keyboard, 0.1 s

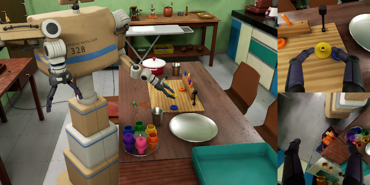R -322 521 883, 0 100 0, 74 0 68, 126, tips 0 -74 146, 0 74 147. L 216 804 1438, 78 62 -9, -11 0 -99, 44, tips 0 29 146, 0 -32 146. Base. Camera 882, -1 48 88, 100 2 0

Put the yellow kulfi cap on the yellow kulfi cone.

L> a2 r6 s22 e4 x15
